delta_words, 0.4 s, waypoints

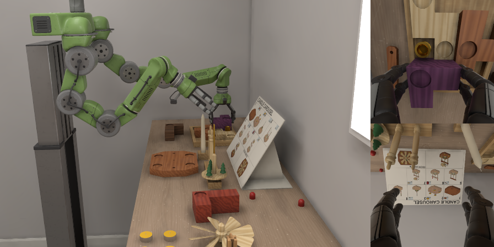R 87 364 1564, 76 64 6, -9 0 100, 126, tips 18 -74 147, 18 74 147, -18 74 147, -18 -74 147. L 184 557 2018, 0 100 0, -100 0 -5, 93, tips 18 57 147, 18 -52 147, -18 -51 147, -18 57 148. Base. Camera 638, -1 27 96, 100 2 0

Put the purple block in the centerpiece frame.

R right 0i500500500m500500500r500500500 L down 5 tipaway 0 close 15t500470499i500541494m500541493r500461498 B500500500
